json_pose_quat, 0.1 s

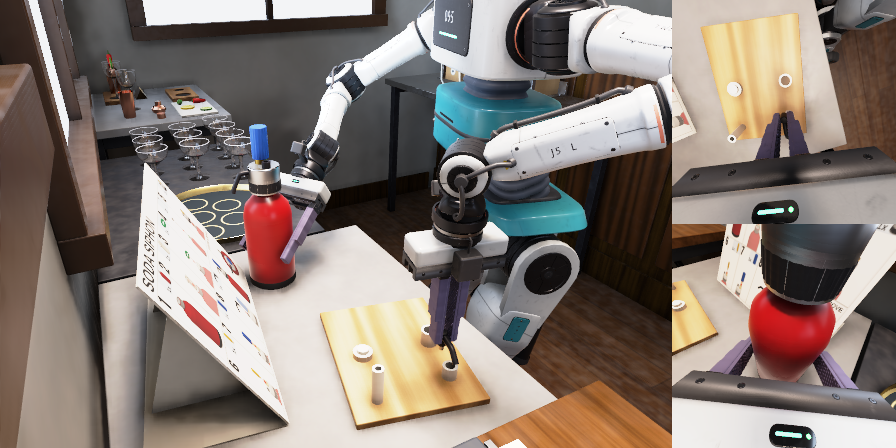R 526 106 815, 51 63 -59, 77 -63 0, 93. L 266 419 829, 1 -5 -100, -99 -13 0, 12. Base. Camera 487 972 1295, -11 -89 -45, -99 13 -2
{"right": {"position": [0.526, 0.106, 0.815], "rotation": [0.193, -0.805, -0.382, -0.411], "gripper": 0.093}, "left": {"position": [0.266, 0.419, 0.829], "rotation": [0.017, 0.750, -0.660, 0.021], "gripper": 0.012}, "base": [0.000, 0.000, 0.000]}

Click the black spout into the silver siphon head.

{"right": {"position": [0.526, 0.106, 0.817], "rotation": [0.195, -0.805, -0.382, -0.411], "gripper": 0.083}, "left": {"position": [0.292, 0.389, 0.861], "rotation": [0.016, 0.759, -0.651, 0.017], "gripper": 0.000}}
